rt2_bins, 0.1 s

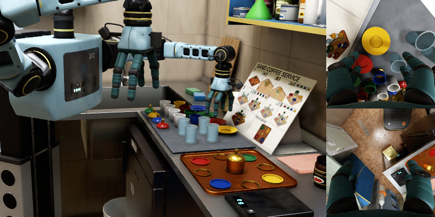R 423 -266 335, 0 0 -100, 0 100 0, 112, tips 19 -66 131, 19 66 131, -19 66 131, -19 -66 131. L 444 469 104, -3 0 -100, -32 -95 1, 93, tips 19 54 131, 19 -55 131, -19 -55 131, -19 55 131. Base. Camera 786 -1048 526, -34 90 -27, 93 37 3

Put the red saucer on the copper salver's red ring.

0 128 128 128 128 128 128 0 128 128 128 128 128 128 128 128 128 128 128 128 122 144 123 127 127 130 43 128 128 128 128 128 128 128 128 128 128 128 128 128 128 128
